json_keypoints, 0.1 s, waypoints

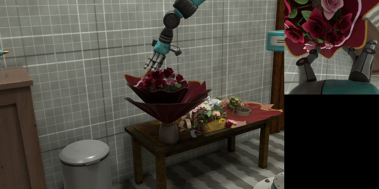R 382 602 401, 33 19 -92, -55 83 -3, 55, tips 0 -36 122, 19 84 110, 0 34 123, -19 80 114. Camera -714 1235 604, 86 -43 -25, -46 -89 -6
{"arm": {"points": [342.7, 579.0, 512.2, 403.1, 570.7, 402.3, 361.8, 632.8, 400.2], "thumb": [0.0, -35.9, 121.7], "index": [19.3, 84.1, 110.4], "middle": [0.0, 33.6, 122.9], "ring": [-19.3, 80.3, 113.5]}}

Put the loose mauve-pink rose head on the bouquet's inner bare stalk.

{"arm": {"points": [342.5, 578.0, 511.8, 403.0, 570.5, 402.0, 362.1, 632.8, 400.5], "thumb": [0.0, -35.1, 121.8], "index": [19.3, 87.2, 107.3], "middle": [0.0, 34.6, 122.8], "ring": [-19.3, 84.2, 110.0]}}
